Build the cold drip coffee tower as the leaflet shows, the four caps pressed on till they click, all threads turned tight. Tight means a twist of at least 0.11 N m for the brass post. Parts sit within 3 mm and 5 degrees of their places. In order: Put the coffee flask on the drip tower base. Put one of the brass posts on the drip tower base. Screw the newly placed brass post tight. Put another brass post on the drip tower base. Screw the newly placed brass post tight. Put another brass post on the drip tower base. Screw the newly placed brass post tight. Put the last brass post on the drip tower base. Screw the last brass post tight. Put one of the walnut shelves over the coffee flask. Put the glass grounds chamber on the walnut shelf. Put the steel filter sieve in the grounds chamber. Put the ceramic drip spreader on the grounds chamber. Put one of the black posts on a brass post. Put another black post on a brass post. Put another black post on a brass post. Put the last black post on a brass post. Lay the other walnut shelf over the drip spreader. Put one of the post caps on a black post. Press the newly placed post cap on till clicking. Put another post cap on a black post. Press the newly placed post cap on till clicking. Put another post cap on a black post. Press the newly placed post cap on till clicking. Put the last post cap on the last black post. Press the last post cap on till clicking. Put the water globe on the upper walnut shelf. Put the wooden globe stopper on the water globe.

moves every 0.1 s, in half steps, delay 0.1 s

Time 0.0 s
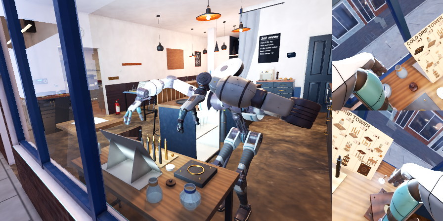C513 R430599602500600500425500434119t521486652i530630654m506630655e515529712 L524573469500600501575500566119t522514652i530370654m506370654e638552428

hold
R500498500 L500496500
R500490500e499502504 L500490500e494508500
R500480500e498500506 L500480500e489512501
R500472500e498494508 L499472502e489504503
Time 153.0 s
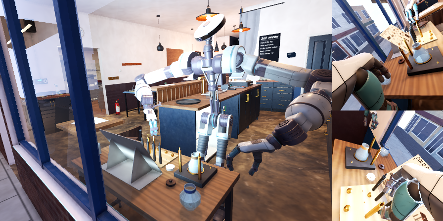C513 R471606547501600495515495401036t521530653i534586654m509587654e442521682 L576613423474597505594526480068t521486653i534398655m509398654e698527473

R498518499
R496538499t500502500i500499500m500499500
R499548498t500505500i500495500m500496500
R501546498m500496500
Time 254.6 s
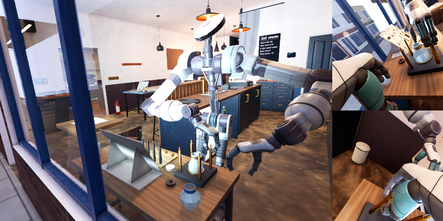C513 R558615485502600497577496436021t521537653i533578654m509579655e465569591 L576613423475597505595526480068t521486653i534398655m509398654e698527473

R499498496503416497500
R499500496503412497500
R499500496502406499500
R501500496502400501500
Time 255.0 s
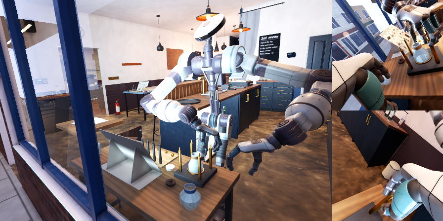C513 R557615485504600499600496496021t521537653i533578654m509579655e465559577 L576613423475597505595526480068t521486653i534398655m509398654e698527473

R503498497502392501500
R505498497504386501500
R505498497503384503500e582448390
R503498497501384504500
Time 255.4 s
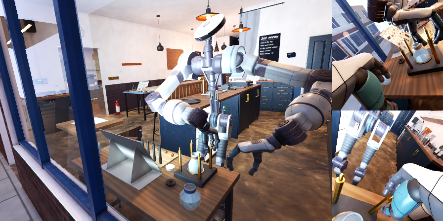C513 R558615485505600502571495570021t521537653i533578654m509579655e478553556 L576613423475597505595526480068t521486653i534398655m509398654e698527473

R502498499501384504500
R504498501503382505500e572446427
R504498501501382504500
R502498499501406504500t500504500i500498500m500497500
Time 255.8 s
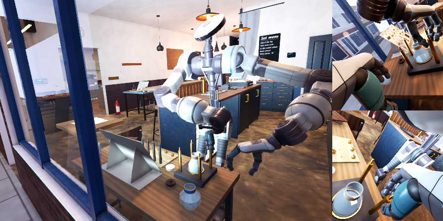C513 R558615485501600504492496600021t521537653i533578654m509579655e493542539 L576613423475597505595526480068t521486653i534398655m509398654e698527473

R502498501501452504500t500506500i500496500m500495500
Rm500495500
Rt500505500i500496500m500495500
Rt500505500i500496500m500495500
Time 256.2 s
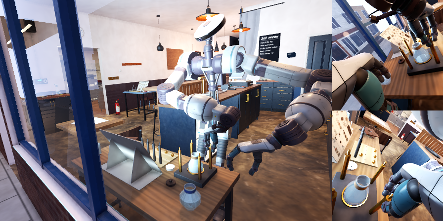C513 R558614485498600504461496592011t521542654i533574654m509573655e498536534 L576613423475597505594526480068t521486653i534398655m509398654e698527473

Rt500500499i500496500m500495500
Rt501505499i500499500m500498499
Rt502517494i499494497m500494496
Rt503528490i498489495m499490494
Rt503531487i498486494m499488493
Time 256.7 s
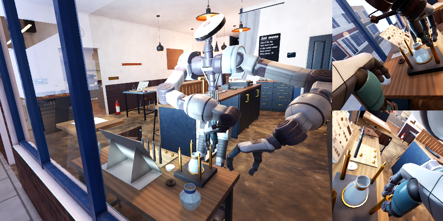C513 R558614485498600504461495592007t521544653i534573655m509570654e498536534 L576613423474597505594526480068t521486653i534398655m509398654e698527473

R499500502500520500500m499488494e495504505
R498504501500566500500i497486495
R496504501501602498500m499489495e461546543
R495504503501616498500m499492496
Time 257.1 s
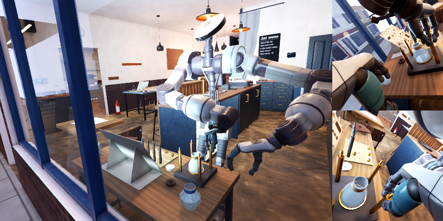C513 R558615484499600504492496600003t521546652i534572654m509567652e494541538 L577613422474597505594526480068t521486653i534398655m509398654e698527473

R495504505501618498500e430552572
R496504505499616498500
R498504506499616498500e417552597
R498504506499618496500
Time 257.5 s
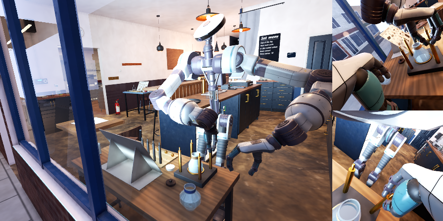C513 R558615484501600503571497570002t520546652i534572654m508567652e479551555 L576613422475597505594526480068t521486653i534398655m509398654e698527473

R500504506499614496500e425546612
R501504504497606497500
R503504505497598497500
R503504503497590497500
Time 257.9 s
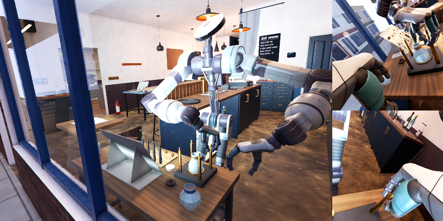C513 R557615485503600501600497504002t520547652i534572654m508567652e468557571 L576612423474597505594526480068t521486653i534398655m509398654e698527473

R503504503497584497500
R506504502497580497500t506528488i497485494m500493497
R506504502497580497500
R506504500496580499500
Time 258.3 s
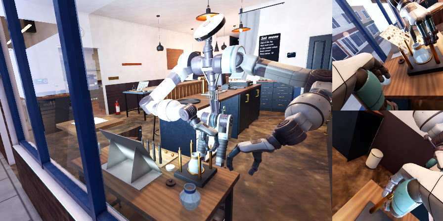C513 R557615485503600499582497444002t520546652i534572654m508567652e463564587 L576612423474597505594526480068t521486653i534398655m509398654e698527473

R506504500498582501500
R506504500498590501500
R507504498498594501500t505523492i497488496m500495498
R505502497498564501500t502509497i499495498m500498499
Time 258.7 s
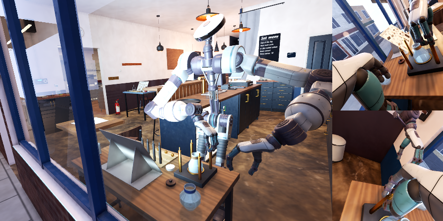C513 R558615486502600497534496406002t520546652i534572654m508567652e472579598 L576612423475597505594526480068t521486653i534398655m509398654e698527473

R504502495498526501500t501500500i500501500m500501500
Rt500499500
hold
Rt500501499i500501500m500502500
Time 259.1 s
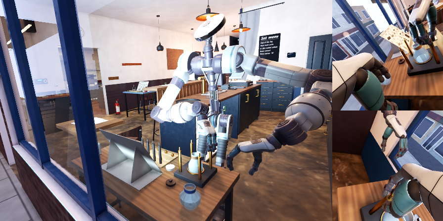C513 R558615486501600495505495400006t520543653i534573654m508567652e482587600 L576612423474597505594526480068t521486653i534398655m509398654e698527473

Rt501500499i500503500m500505501
R502502499t501495499i500507500m500510501
Rt502494500m501512502
Ri500503501m501508502
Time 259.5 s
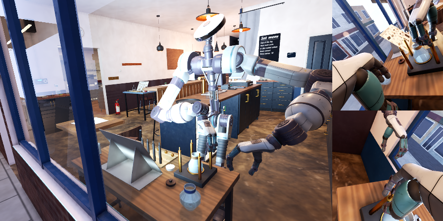C513 R558615485501600495505495400013t520541652i534576654m508572653e482587599 L576613423474597505594526480068t521486653i534398655m509398654e698527473

R500500500500496500500t501498501m501503501
R500498500500462500500i500499500
R500498500502422501500m500499500
R494496498500408500500t500501500m500499500
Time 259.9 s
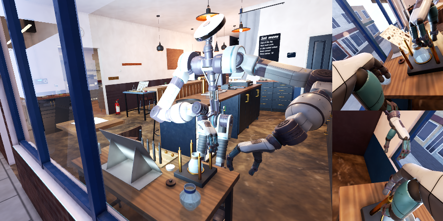C513 R559615485501600495517495402022t521536653i534579655m509580654e479585599 L577613423474597505594526480068t521486653i534398655m509398654e698527473

R492496498501414498500
R497498497501420496500
R499498498503420497500
R499498498503420497500
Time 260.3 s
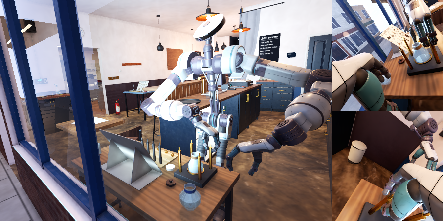C513 R558615485502600496573496432021t521537653i534579654m509579654e463566590 L576613423475597505595526480068t521486653i534398655m509398654e698527473

R497498495503420497500
R499500496502414499500
R501498496502406499500
R503498497504400499500
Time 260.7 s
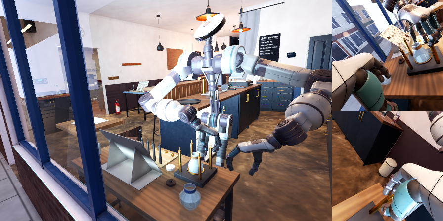C513 R557615485504600498599496487021t521537653i534579654m509579654e464557576 L576613423475597505595526480068t521486653i534398655m509398654e698527473

R503498497504392501500
R503498497501386502500
R505498497501384502500e584450392
R504498499503384503500
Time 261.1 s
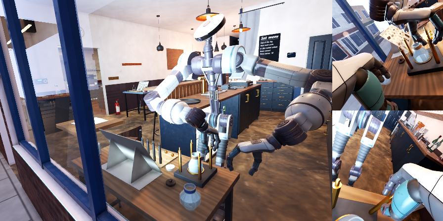C513 R558615485505600501579496562021t521537653i534579654m509579654e477551556 L576613422475597505595526480068t521486653i534398655m509398654e698527473

R502498499503382505500
R504498499501382504500e574448427
R504498499501384504500
R502498501501406504500t500503500i500498500m500497500e541468464
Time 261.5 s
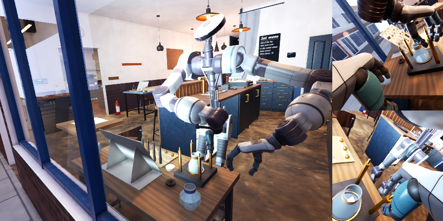C513 R558615485502600504503496600021t521537653i534579654m509579654e493540538 L576613423475597505595526480068t521486653i534398655m509398654e698527473

R503498503501450504500t500505500i500496500m500495500
hold
R498500499t500504500i500496500m500495500
Rt500504500i500496500m500495500
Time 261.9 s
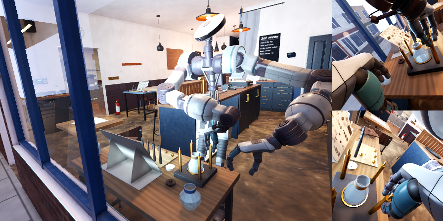C513 R558614485498600504461495592013t521541653i534576654m509574654e498536533 L576613423474597505594526480068t521486653i534398655m509398654e698527473

Rt500499500i500496500m500495500
Ri500496500m500500499
Rt500505499i499499500m500498499
Rt502517496i498494498m500493497
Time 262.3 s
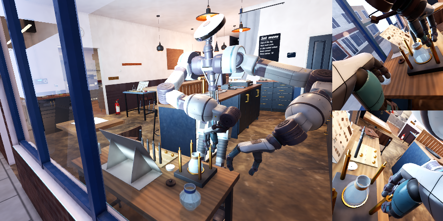C513 R558615485498600504461495592010t521541653i534572655m509571655e498536533 L576613423474597505594526480068t521486653i534398655m509398654e698527473

Rt502524492i498491496m499489495
R500502500500522500500t502522492
R500506500500566500500i498490496m499489495
R498506501501600498500t502522492i497489496
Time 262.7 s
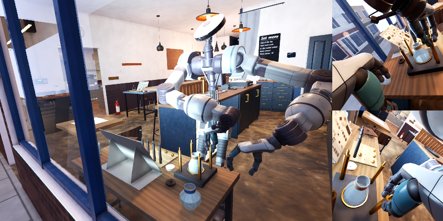C513 R558615485498600504467495594005t521545653i534571654m509569653e498537534 L576613422474597505594526480068t521486653i534398655m509398654e698527473

R495506503501612498500t502524491i497487495m499490496e447552558
R495506503501614498500t503527489i497485494m499489495
R497506503499616498500t503529489e425550583
R499506504499616498500
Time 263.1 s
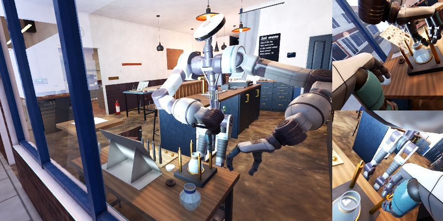C513 R558615484502600504553496585003t521545653i534571654m508567653e484550550 L576613423475597505594526480068t521486653i534398655m509398654e698527473

R498506506499614498500
R500506506499612498500e426548610
R501506504499606498500t506529488i496488496m500488494
R503506505499600496500
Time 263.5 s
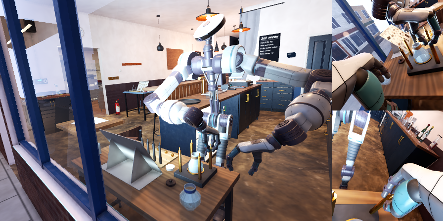C513 R557615485503600501599497517002t516546652i534568653m508569654e469558571 L576613423475597505595526480068t521486653i534398655m509398654e698527473

R503506503497592495500t511528489m499486493
R505506504499586498500
R506506502498584499500
R504504499498584499500t517528489i498494497m499483492
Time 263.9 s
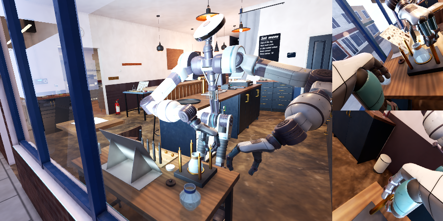C513 R558615486504600499591496459001t512546652i533566653m508570654e464564584 L576612423474597505594526480068t521486653i534398655m509398654e698527473

R503504497498582499500
R502502494498564499500t522528490i499498499m500481491
R502500494498534499500
Rt525526490m500481490
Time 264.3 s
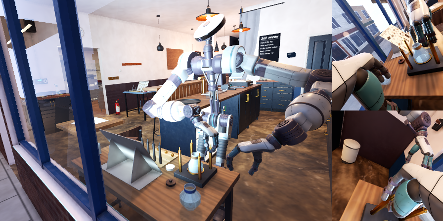C513 R558615486503600497554496416000t507550650i533562651m508571655e469575596 L576612423474597505594526480068t521486653i534398655m509398654e698527473

Rt526526490m499482491
hold
Rt513513497i499499500m499490496
Rt499500500i500499500m499499500
Rt500499500i500501500m499500500
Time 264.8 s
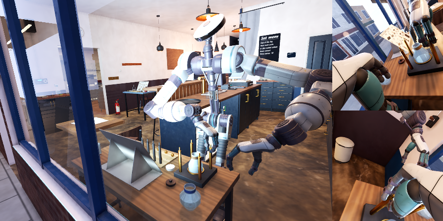C513 R558615486503600496552495415000t507550650i533562651m510572655e469576596 L576612423475597505594526480068t521486653i534398655m509398654e698527473

R499502496i500502500m500501500
Rt502500500i500503500
Rt503500500i500503501m500501500
Rt504495500i501508501m500505499
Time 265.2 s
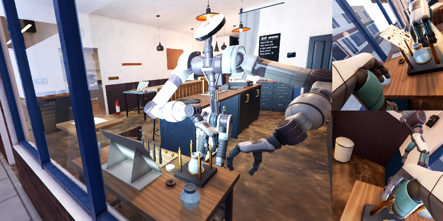C513 R559616486503600496552495415000t505547650i533562651m509573655e469576596 L576612423474597505594526480068t521486653i534398655m509398654e698527473

Rt511490502i501516503m500508499
Rt513489502i501519503
Rt514492502m500502500
R500498500t507498501i500503501m500499500
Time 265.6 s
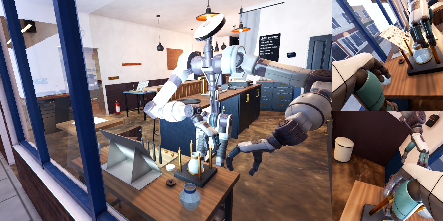C513 R558616485503600496552495414022t517537652i534579654m509581654e469576596 L576613422475597505594526480068t521486653i534398655m509398654e698527473

R498494501t502501501i499498500m500498500
R496492501t500504501m500498500
R498496499t500504500i500496500m500496500
Rt500504500m500495500
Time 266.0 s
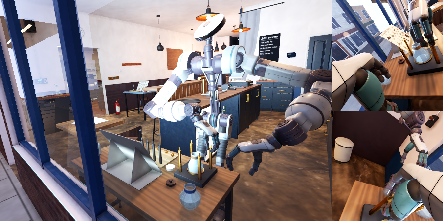C513 R558614485503600496552495414019t522538653i533579654m509578654e469575596 L576612423474597505594526480068t521486653i534398655m509398654e698527473

Rt500504500i500496500m500495500
Ri500496500m500495500
Rt500499500i500496500m500495500
Ri500496500m500495500
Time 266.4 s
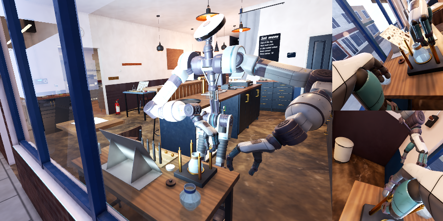C513 R558615485503600496552495414012t522541653i534574654m509572654e469575596 L576613423474597505594526480068t521486653i534398655m509398654e698527473

Ri500496500m501500500
Ri500496500m500501500
Ri500495500
Rt500505499i499498499m500497499
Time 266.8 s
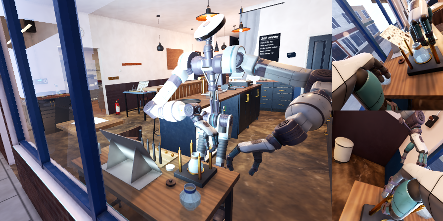C513 R558615485503600496552495414011t521539653i534570655m509572655e469575596 L576613423475597505594526480068t521486653i534398655m509398654e698527473

Rt501512497i499496498m500493497
Rt501512497
Rt501513496i499494498m499493497
Rt501515495i498493497m499492496
Rt501516495i498492497
Rm499491496
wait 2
R498502499500466500500
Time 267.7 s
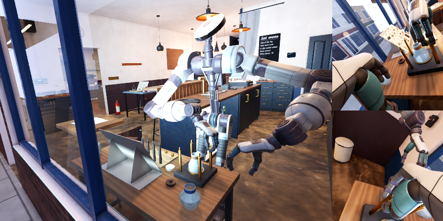C513 R558615485503600496552495414006t521542653i534569654m509570654e469575596 L576613423474597505594526480068t521486653i534398655m509398654e698527473

R498504499500434500500
R497506497500422500500t501517494i498492497
R499504498502418499500t500519493i498490496m500491496e487446440
R499504498502416499500t498521492i498488495
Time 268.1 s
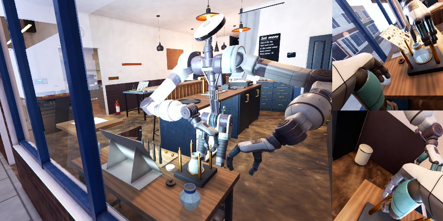C513 R558615485503600496580496440004t524543652i534569654m508568653e463565589 L576612423475597505595526480068t521486653i534398655m509398654e698527473

R501504498502428499500t496521492i497486494m500492496
R500502500502462499500t493521493i497486495
R501502502502488501500t491520493m500495498
R501502502
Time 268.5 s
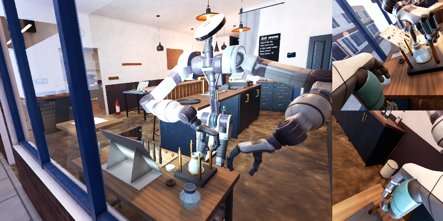C513 R558615485505600499598495483001t530545652i534571654m509564652e465559578 L576613422475597505595526480068t521486653i534398655m509398654e698527473

Rt489520492i497485494
Rt494512496i498491496m500497498 L500490500
Rt499502500i499498500m500499500 L502470501
Rt500499500i500501500m500501500 L502444501
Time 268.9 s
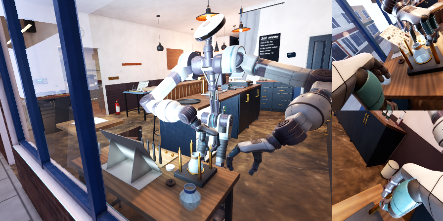C513 R558615485504600499599495484002t530545652i535571655m509565653e465559577 L576611423475597505595526480068t521486653i534398655m509398654e699525473

L501422502
Rt499499500i500501500m500502500 L501410504
L503406505
R501492502t499496500i499504500m500506501 L503406503
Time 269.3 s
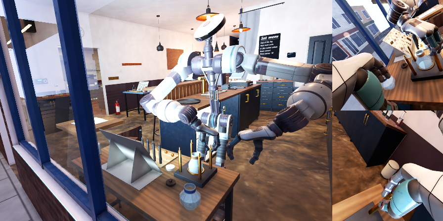C513 R558615485504600499599496484005t531543652i535573655m508565652e465559577 L577596423475597505595526480068t521486653i534398655m509398654e702518473

R501466502t494490500i500510499m501515501 L501412502
R496438505t492486500i499513499m501517500 L501422502
R484420512500502500500t493488501m501519501 L501442502
R468424526500506500500t496499500i499499500m500504501e458464524 L499466502
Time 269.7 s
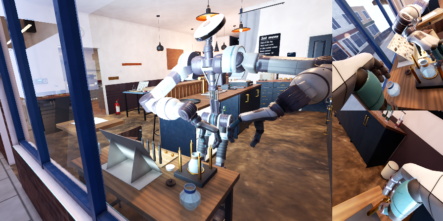C513 R557608485504600499599496484025t526534653i534582654m509578653e463556577 L577577423474597505594526480068t521486653i534398655m509398654e705508474

R443446542500510500500t498499500i500499500m500501501e446468553 L500486500
R424472556502512501500t499497500i500503500m500501500e443480578
R414490561502514501500t499492500i500508500m500507500e447486593
R414498563502516499500t500489500i500510500m500510500e451488601
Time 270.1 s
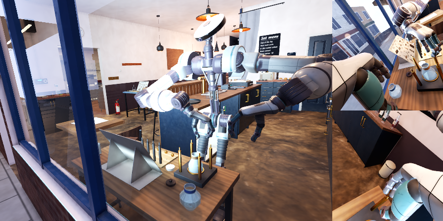C513 R544596495504600499597496477037t522528653i534586654m509586654e450549593 L577573424474596505594526480068t521486653i534398655m509398654e706506474

R414500563502514501500t500489500i500511500m500511500e455484602
R416506564502514501500t500488500i500511500m500511500e461484601
R414504561502514501500t500489500i500511500m500511500 L500500500
R414502561502514501500t500488500i500511500m500511500
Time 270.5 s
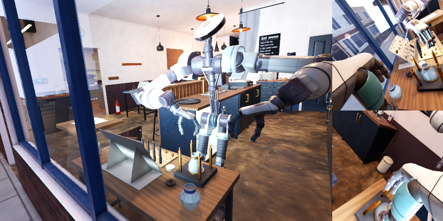C513 R527596508504600498594496467061t521517653i534598654m509599654e443547610 L577573424474596505594526480068t521486653i534398655m509398654e706506474

R414502561502514501500t500489500i500511500m500511500
R414504563502514501500t500489500i500511500m500511500
R416504564501514502500t500491500i500509500m500509500e484466601
R416508562501514502500t500495500e489464599
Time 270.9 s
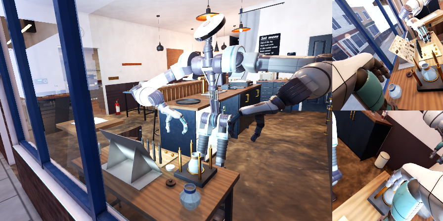C513 R506596523503600499590497456093t521501653i534614655m509614654e437540639 L577572424474596505594527480068t521486653i534398655m509398654e706506474

R416510562502514501500t500499500e494466596
R416514562502514501500e499468593
R414516561502514501500e505468588
R415518559499514502500e508466583
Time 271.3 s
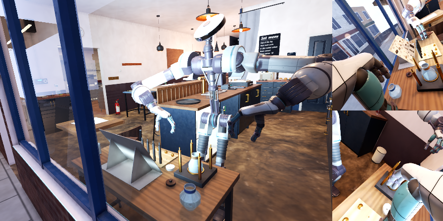C513 R488599537502600499584497446099t521498653i534618655m509618654e437532659 L577573424474596505594527480068t521486653i534398655m509398654e706506474

R417522560499514502500e510466577
R418528562502514501500e511470572
R417526560502514501500e513470566
R417530560502514501500e513470560
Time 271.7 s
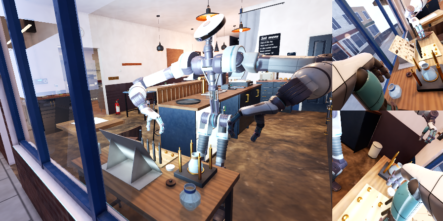C513 R472603549502600498579498438099t521498653i534618655m509618654e439527672 L577573424474596505594526480068t521486653i534398655m509398654e706506474

R417532560501514502500
R419534559501514502500
R419532559501514502500
R421534559502514501500
